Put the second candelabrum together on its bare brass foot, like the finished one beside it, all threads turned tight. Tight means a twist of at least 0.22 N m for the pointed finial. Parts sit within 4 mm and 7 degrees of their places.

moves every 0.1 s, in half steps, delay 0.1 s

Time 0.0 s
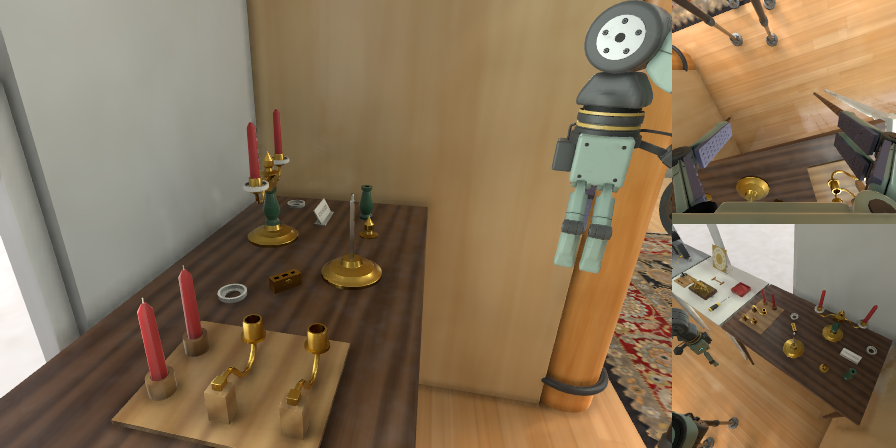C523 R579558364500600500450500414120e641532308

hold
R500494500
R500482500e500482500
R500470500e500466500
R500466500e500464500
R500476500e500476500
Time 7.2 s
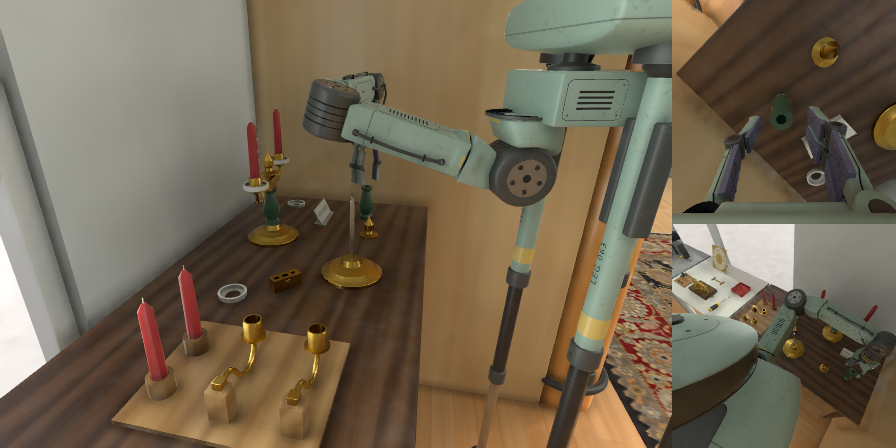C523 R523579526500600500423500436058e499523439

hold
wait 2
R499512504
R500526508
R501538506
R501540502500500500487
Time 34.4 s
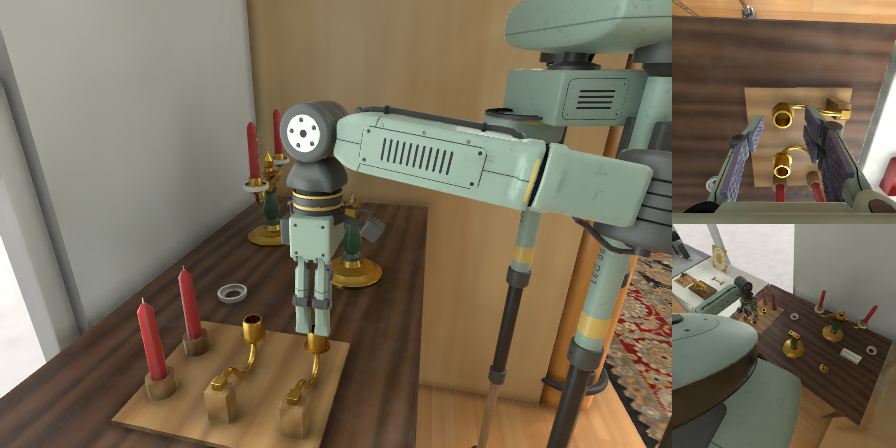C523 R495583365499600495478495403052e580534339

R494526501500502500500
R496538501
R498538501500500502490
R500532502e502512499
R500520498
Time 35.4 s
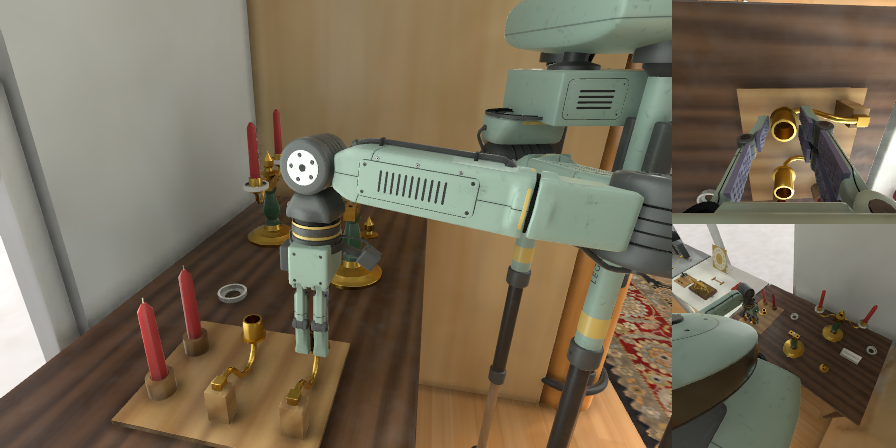C523 R494593365499600495477495403035e580539339

hold
hold
hold
hold
hold
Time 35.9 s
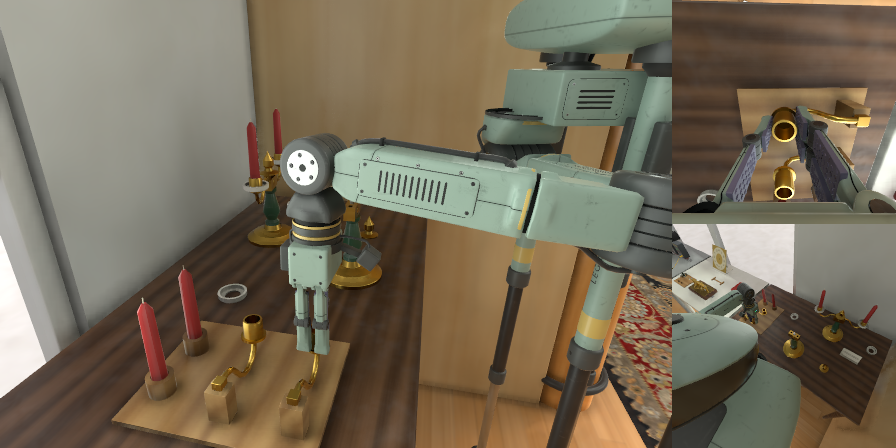C523 R494593365499600495477495403029e580539339

R500496500
R500482500
R500466500
R500456500
R500456500
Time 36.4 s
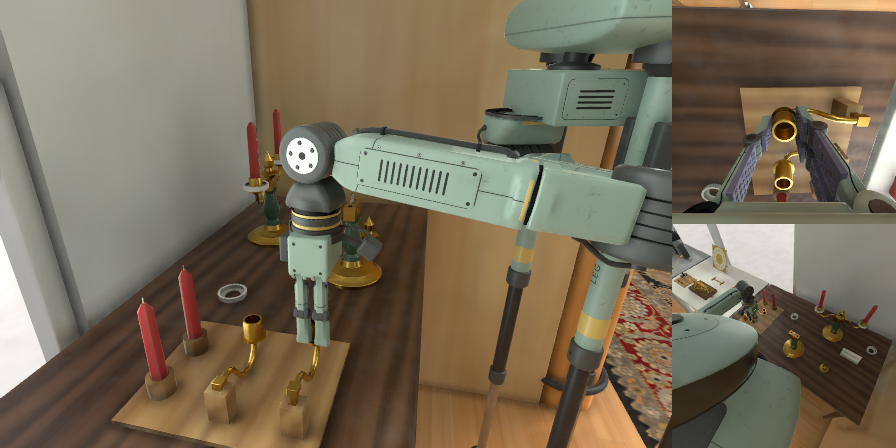C523 R494588365499600495477495403029e580538339

R500470500
hold
hold
hold
R502486509500520500500e500490502
R504474519500544500500e500490502
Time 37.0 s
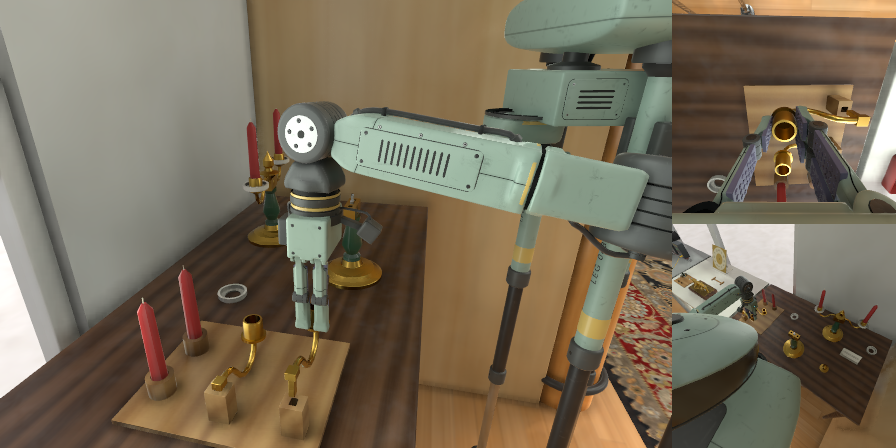C523 R494583365499600495477495403029e580535339

R505468530500562500500e498492501
R506468534500574498500e501468506
R506468536500580498500e499470506
R508468537500580500500e493492503
R508472537500578500500e493492503
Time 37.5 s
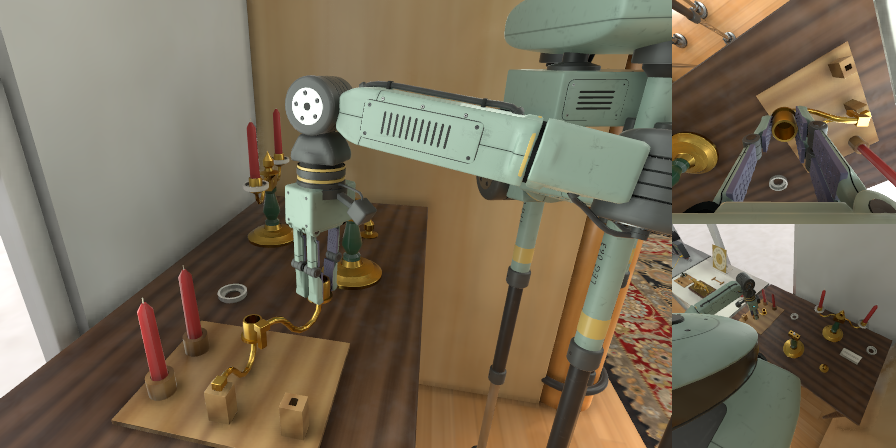C523 R495575373497600497426496433029e579530340

R506474534500580498500e494474507
R506474534500580498500e491484504
R506474534500580498500e485496503
R506476534500580498500e490482506
R507476532500578500500e488486505
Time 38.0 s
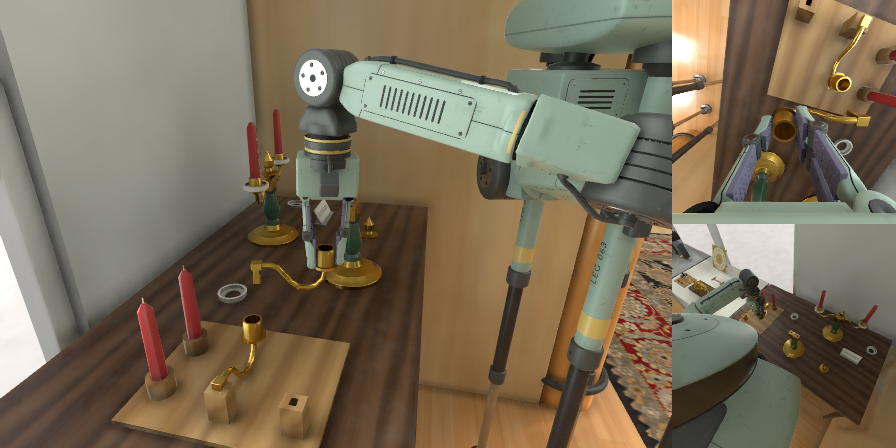C523 R497568383497600500400497503029e577527341

R507476532500578500500e486488505
R506476534499578498500e488476507
R506476534498580500500e480486508
R506474536500582500500e477500503
R506476536500578500500e482484508
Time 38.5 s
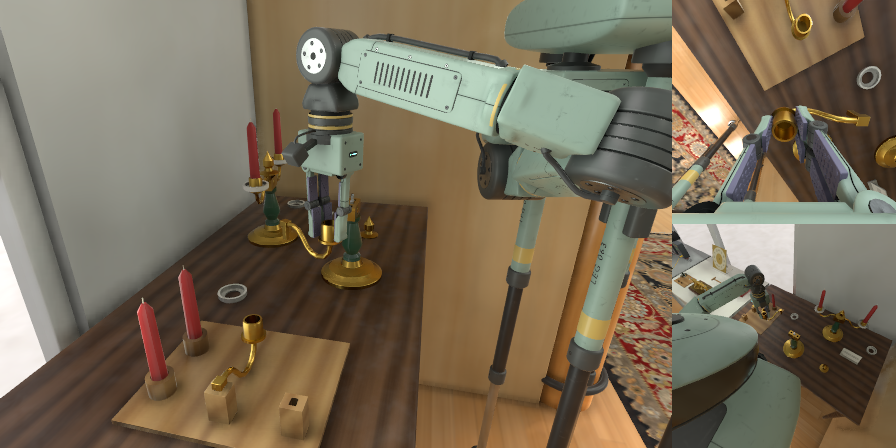C523 R499561392499600500430499571029e572523343

R508476537498578500500e479484509
R509474541498580500500e468500507
R508476543500578498500e475486510
R508480545500566498500e478476513
R509484549500554500500e472488512
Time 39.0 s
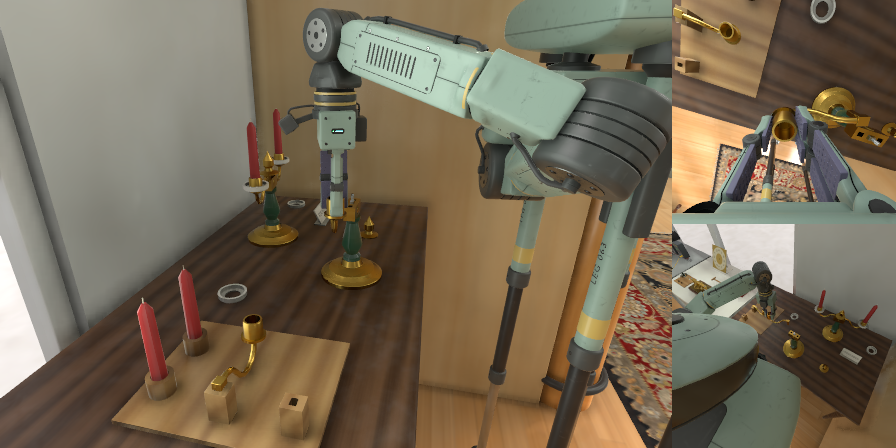C523 R501555403500600500497500600029e566519345

R507496539500530500500
R505506522502510500500
R502506509
hold
R500500500
